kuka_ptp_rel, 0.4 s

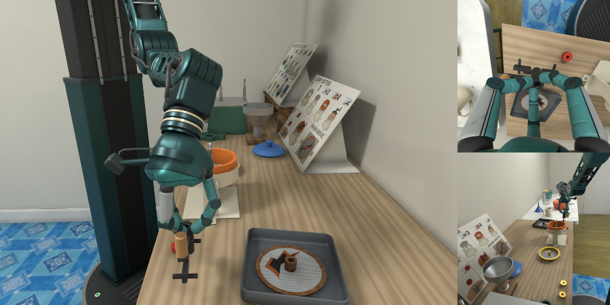R joints 27 38 55 -30 -65 -129, 545 -297 126, 0 0 -100, -30 95 0, 15, tips 0 -10 147, 17 10 151, -15 9 151. Torso joints 755. Base. Camera 845 -573 412, -56 74 -36, 80 60 0

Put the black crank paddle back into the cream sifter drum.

PTP_REL {A1 -1.48, A2 -6.40, A3 16.11, A4 3.03, A5 -7.25, A6 -7.47}
GRIP(0.3)
